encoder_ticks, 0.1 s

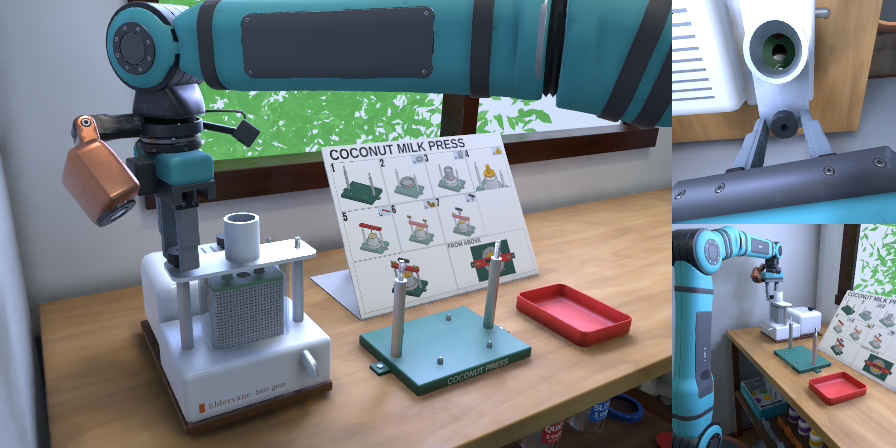R joints -41 4 88 0 88 -58, 543 421 1029, 0 -1 -100, -99 -16 0, 40. Camera -53 550 1265, 83 -46 -32, -48 -88 2
1579,2096,3047,2045,3051,1392,40

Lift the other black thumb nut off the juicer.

1579,2093,3050,2046,3044,1789,40
